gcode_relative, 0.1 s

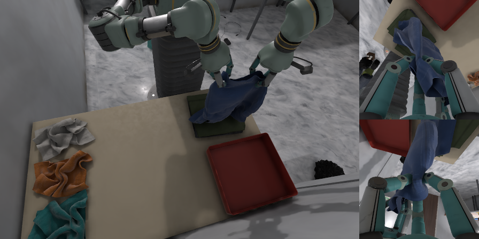R 555 -13 422, 16 45 -88, -94 35 1, 7, tips 0 -20 143, 10 -1 147, -4 -2 146. L 596 101 424, 0 -3 -100, 94 -35 1, 2, tips 0 10 147, 7 -5 148, -7 -5 148. Base. Camera 885 -288 897, -41 16 -90, 28 96 5

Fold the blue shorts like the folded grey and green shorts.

T1 G91 G1 X-3.6 Y0.0 Z5.1 A-0.5 B0.0 C-1.6 S26.8
T2 G91 G1 X-2.2 Y0.2 Z4.6 A-0.3 B0.3 C-1.6 S38.3
